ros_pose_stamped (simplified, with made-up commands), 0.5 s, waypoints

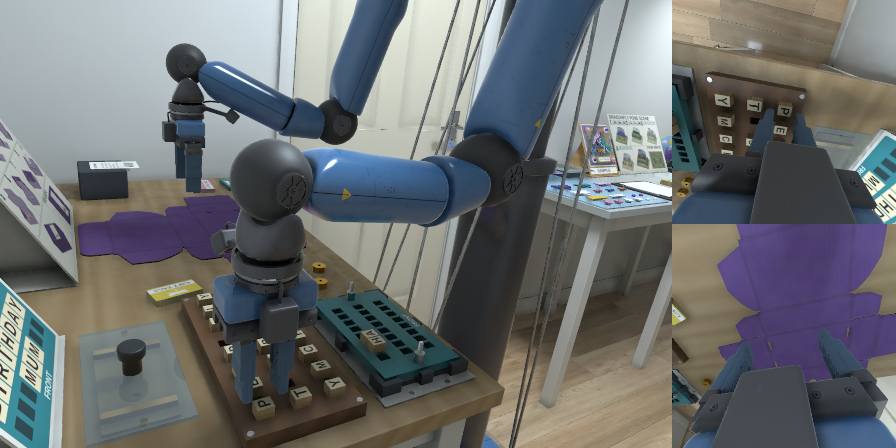R 475 -283 111, 0 0 -100, 0 -100 0, 94. L 511 282 36, 0 0 -100, 100 2 0, 29. Base. Camera 663 676 369, -47 -82 -33, -88 46 9
right_pose: {position: {x: 0.4753, y: -0.2831, z: 0.1114}, orientation: {x: -1.000, y: 0.000, z: -0.001, w: 0.000}}
right_gripper: {position: 0.0940}
left_pose: {position: {x: 0.5115, y: 0.2825, z: 0.0363}, orientation: {x: -0.700, y: -0.714, z: 0.000, w: 0.000}}
left_gripper: {position: 0.0290}
base: {forward: 0.0000, left: 0.0000, turn_left: 0.000}

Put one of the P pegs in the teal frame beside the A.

right_pose: {position: {x: 0.4754, y: -0.2831, z: 0.1113}, orientation: {x: -1.000, y: 0.000, z: -0.001, w: 0.000}}
left_pose: {position: {x: 0.5109, y: 0.2824, z: 0.0145}, orientation: {x: -0.700, y: -0.714, z: -0.001, w: -0.001}}
